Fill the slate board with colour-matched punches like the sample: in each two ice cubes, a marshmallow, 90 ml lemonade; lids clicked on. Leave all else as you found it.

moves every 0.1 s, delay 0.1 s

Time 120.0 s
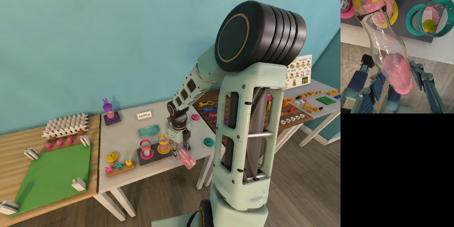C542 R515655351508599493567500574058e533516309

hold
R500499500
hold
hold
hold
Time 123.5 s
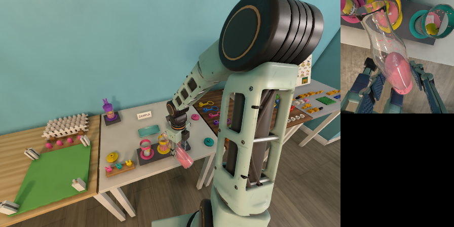C541 R509652349506600494567500574058e531514306

R463499487
R466499488
R471500489
R481505492
R490508496
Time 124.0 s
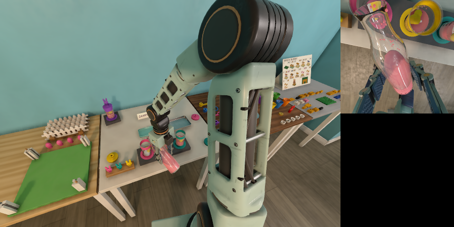C542 R493652343507600495567499574058e525514306

R496506499
hold
hold
hold
R502498499495500496500
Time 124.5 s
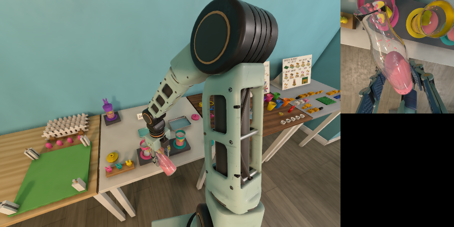C542 R490655342506600494567500574058e523515308

R503497497491500491500
R502495498490500489500
R502493498491500489500
R502490498491500489500
R501489499491500490500
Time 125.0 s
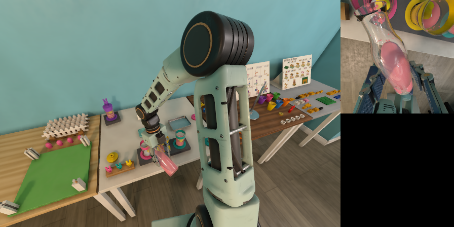C542 R491653341521596481567500574058e519520315

R500488500491500491500
R500489500492500492500
R500490500493500492500
R500491500494500492500
R499492501495500494500
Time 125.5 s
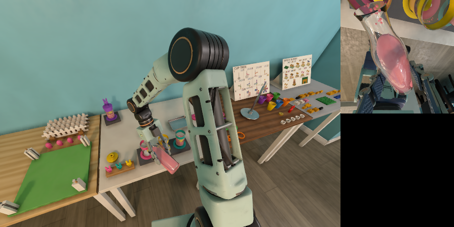C541 R491647341536587466567500574058e513526322

R499493501495500495500
R500495500
R500498500499500498500
hold
hold
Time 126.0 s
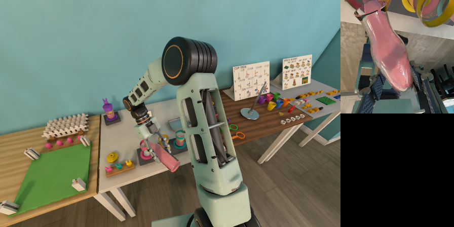C542 R491644341543581461567500574058e510530325

R500498500499500500500
hold
R500499500499500499500
R500499500
hold
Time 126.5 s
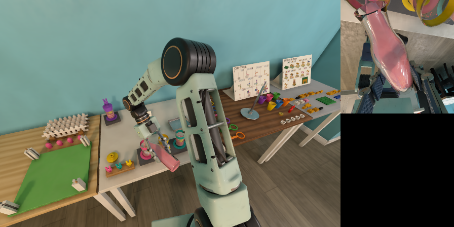C541 R491644341544580460567500574058e510530326

R499498500
R499498500499500499500
hold
R500499501499500499500
R500498501
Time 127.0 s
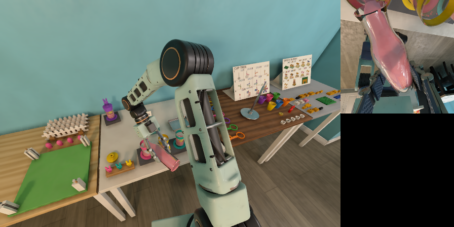C542 R491643341545579459567500574058e509531326

hold
R500498500500500499500
R500498500499500499500
hold
R499499500499500499500
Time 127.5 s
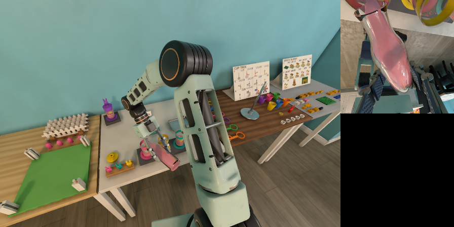C541 R491643341546578458567500574058e509532327

R499498500
hold
R500498500
R500498500499500499500
hold
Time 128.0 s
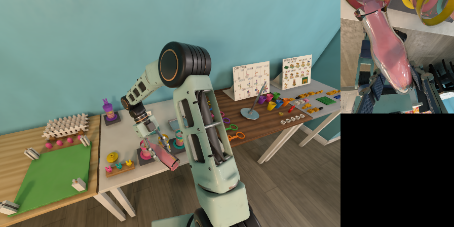C542 R491642341547577457567500574058e508532327

hold
R500500500501500501500
R501504499504500504500e509493496
R502509498507500508500
R502511498509500511500
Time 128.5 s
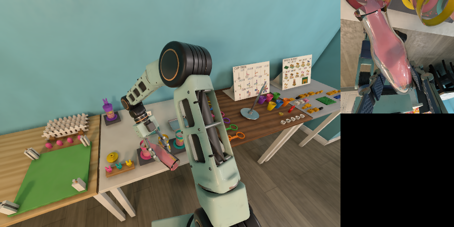C542 R491643341545579459567500574058e509531326

R501513499511500512500
R501514500512500512500
R500514500512500513500
R499512501511500513500
R498509502511500512500
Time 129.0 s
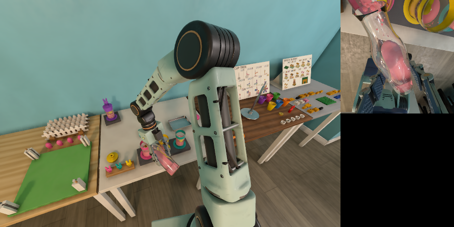C542 R491651341526594477567500574058e518522317

R497506503511500512500
R496502503510500511500
R498500502506500507500
hold
hold
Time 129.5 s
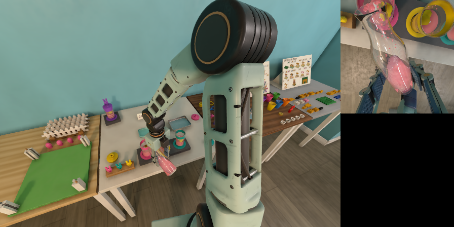C541 R490654342506600494567500574058e523515309

hold
hold
R500499500
hold
hold
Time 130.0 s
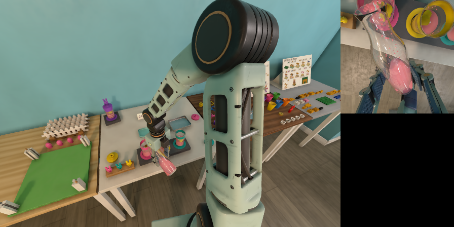C542 R490655342506600494567500574058e523515308

hold
hold
hold
hold
hold
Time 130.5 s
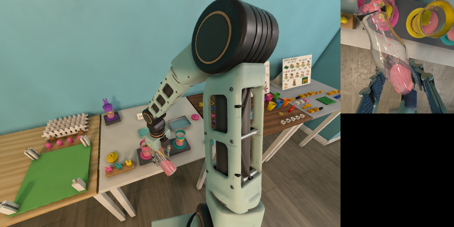C542 R490655342506600494567500574058e523515308

hold
hold
hold
hold
hold
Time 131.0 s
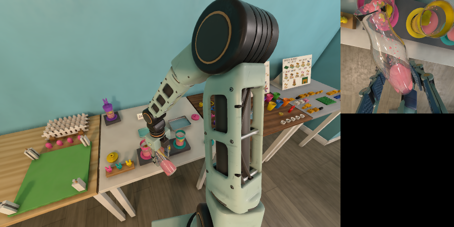C542 R490655342506600494567500574058e523515308

hold
hold
hold
hold
hold
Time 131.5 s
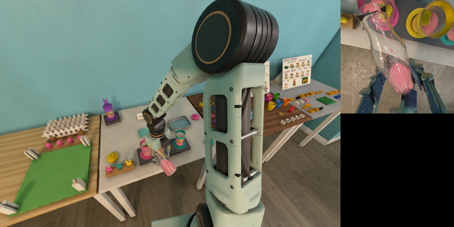C542 R490655342506600494567500574058e523515308

hold
hold
hold
hold
hold
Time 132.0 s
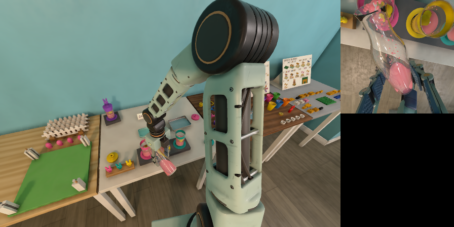C542 R490655342506600494567500574058e523515308

hold
hold
hold
hold
hold
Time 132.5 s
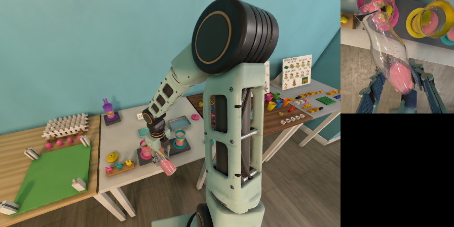C542 R490655342506600494567500574058e523515308

hold
hold
hold
hold
hold
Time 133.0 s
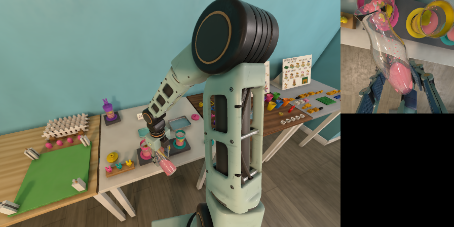C542 R490655342506600494567500574058e523515308

hold
hold
hold
hold
hold
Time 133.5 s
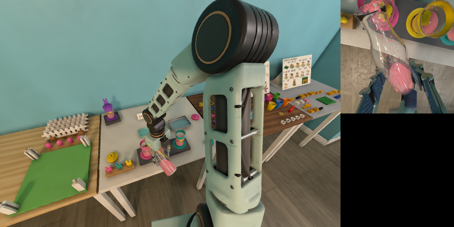C542 R490655342506600494567500574058e523515308

hold
hold
hold
hold
hold
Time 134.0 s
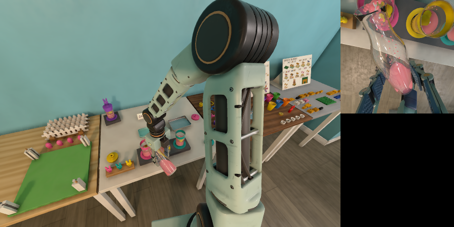C542 R490655342506600494567500574058e523515308

hold
R504491501501500501500
R510483503502500502500
R523484507506500506500
R535490512509500511500
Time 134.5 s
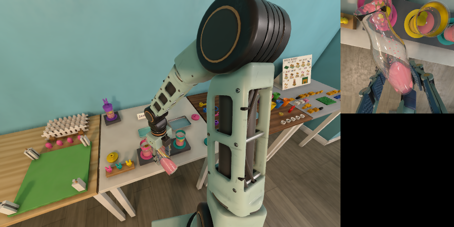C542 R492651342505600496567500574058e525513305

R543494514511500513500
R543495514512500513500e524493475
R541496516511500512500e523496482
R540496518511500510500e528500489
R538496522511500510500e539505495
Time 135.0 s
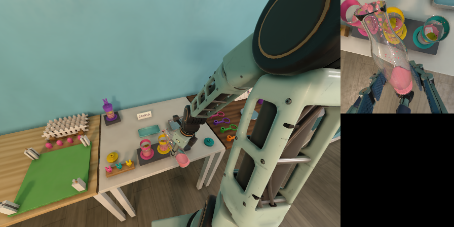C541 R512648350482597515567501574058e539508291

R536497527511500512500e551512499
R534497535513500513500e567522500
R529497540514500514500e576532499
R523497542513500513500e574540498
R517498544513500513500e569549499
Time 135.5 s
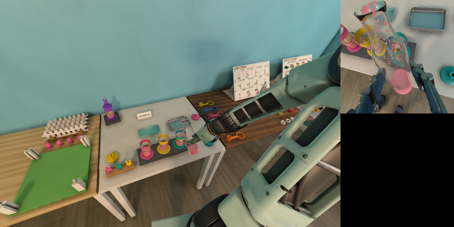C542 R530647366460584535567501574058e570518290

R514499547514500514500e564556501
R512500546513500514500e556560503
R509508540511500512500e545560506
R506522530508500508500e534558510
R502530516504500504500e523548510
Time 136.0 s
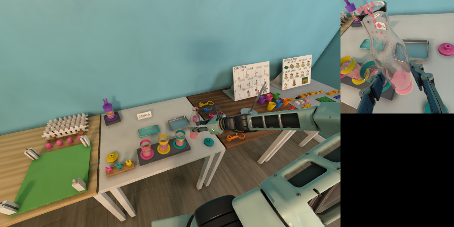C542 R538649392440560553566501575058e604552293

R499529506e514534508
R498523500e508523506
R499517499e504514504
R500512499e503510502
R499511499e503510502
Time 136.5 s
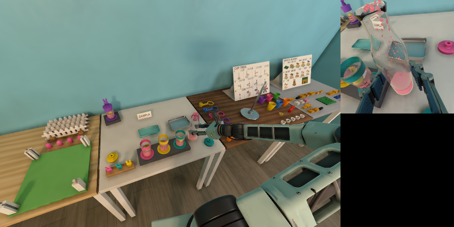C542 R538661395439558554567500575058e609564296

R499508499e502507502
Re501503500
Re499499501
hold
hold
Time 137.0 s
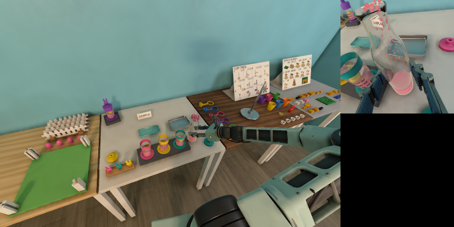C541 R538664395439557555566500575058e610567296

hold
R500502500500500500527
hold
hold
hold
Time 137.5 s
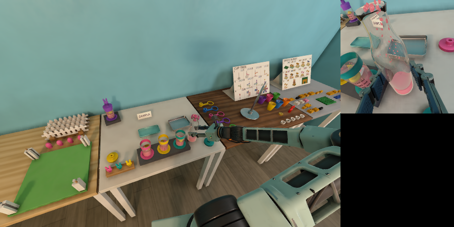C541 R538664395439557555566500575058e610567296

hold
hold
hold
hold
hold
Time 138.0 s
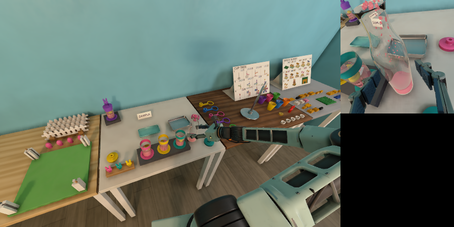C541 R538664395439557555566500575085e610567296

hold
hold
hold
R506491495
R512481490
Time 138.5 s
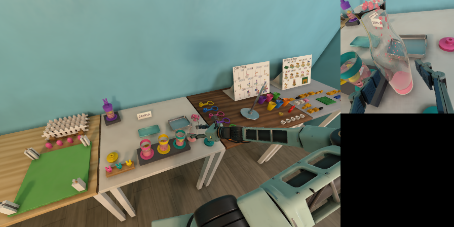C541 R538664395439557554566500575085e610567296

R519474486e494469481
R523474485499500499500
R522484489495501496500
R519495494490502493500
R515502499487502490500
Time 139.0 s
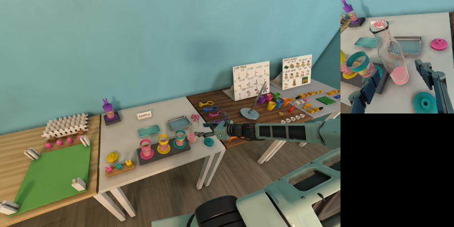C541 R548653388441560553567500574085e605551289

R513505500486502489500
R512506500486502489500
R512507501486503488500
R511508501486503487500
R511508501487503487500
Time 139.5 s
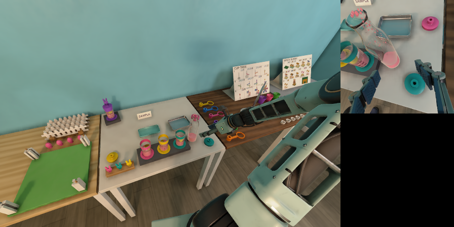C542 R556656388459584536572505570085e578531307

R511508502487504487500
R512508502487504487500
R511508501487504487500
R511509500487504487500
R508510500487503487500
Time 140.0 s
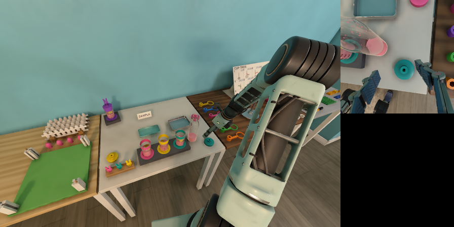C541 R562660388480596518577504564085e561528318

R506511500488503488500
R503510500491503490500
R502507500494502493500
hold
R500501499
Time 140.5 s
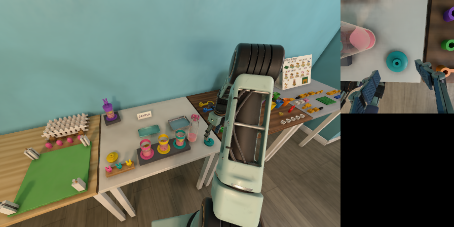C542 R565664388499600501581501559085e547533329

R500501499500500499500
hold
hold
R500500500500500500460
R500500500500500500460
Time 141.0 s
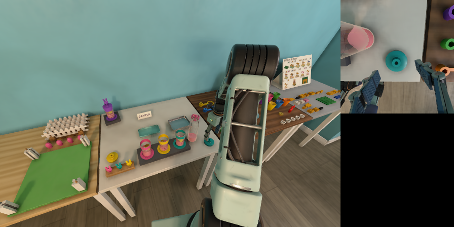C541 R565665388500600500581500559085e546533329

R499500500500500500460
R500500500500500500466
hold
hold
R500501500500501500500
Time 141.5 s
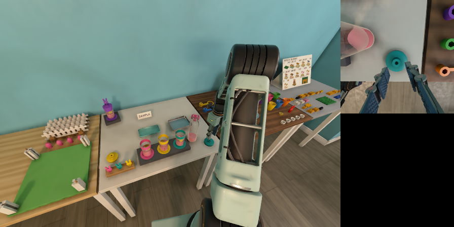C541 R565665388500600500581500559040e546533329

R499504500500505500500
R499509500500510500500
R499512501500514500500
R499514501500515500500
R499515501500513500500
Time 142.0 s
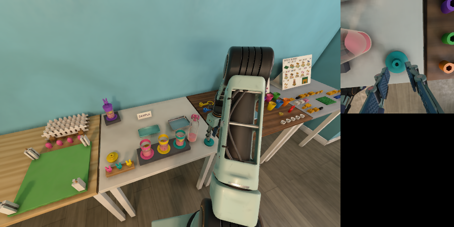C541 R564668388500600500588500547040e544535331

R499517500500511500500
R499517500501506500500
R499516500
R500510500
R500503500500500500500
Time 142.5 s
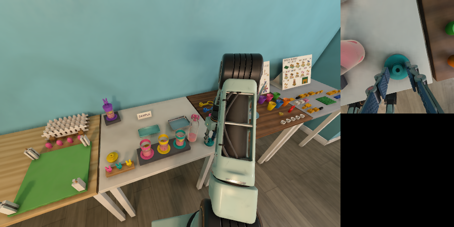C541 R564677389500600500594500533040e544540336

hold
hold
R500500500500500500472
hold
hold
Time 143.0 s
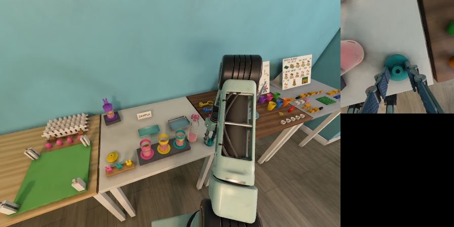C541 R564677389500600500594500533033e544541336

hold
hold
hold
hold
hold
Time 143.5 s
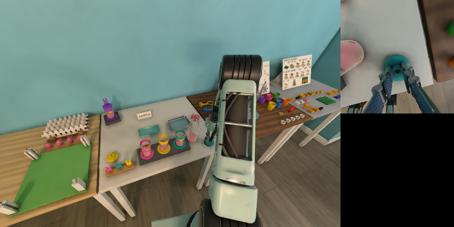C541 R564677389500600500594500533022e544541336

R500489500
R500476500
R500464500
R500458500
R499456499
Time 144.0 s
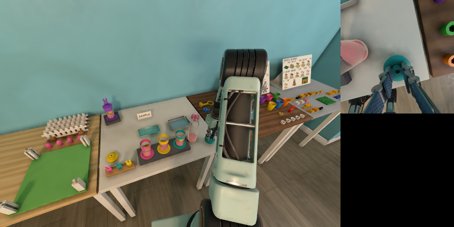C541 R564666389500600501594500533022e542533330

R496456496
R489460488499501500500
R481464479499502500500
R472476470500503500500
R466486466500504500500
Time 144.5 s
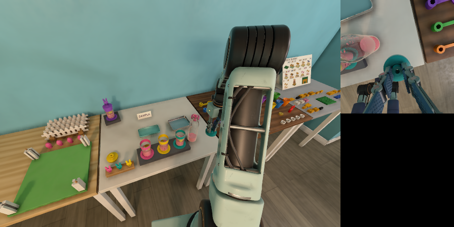C542 R559646383500600500595500532022e538522318

R459493471499504501500
R453495479499504501500
R449497495499504500500
R448496509499504500500
R451497520499504501500
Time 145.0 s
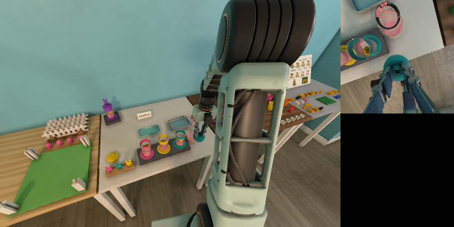C541 R537641371500600501597499524022e528514306

R457498523500504501500
R466498520
R477498514501502501500
R488499507
hold
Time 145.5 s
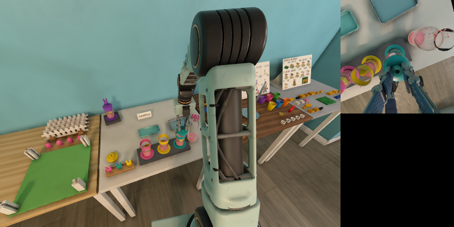C542 R516640381500600500598500518022e521517311

hold
hold
R501506500
R501511500
R500513499
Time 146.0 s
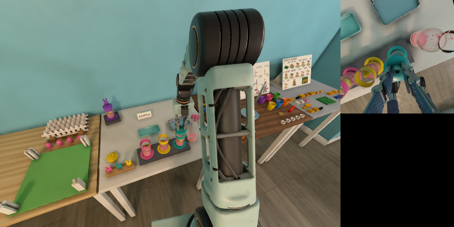C541 R515641381500600500598500518022e520518313

R500511500
R500510500
R500510500
R500510500
R500513500
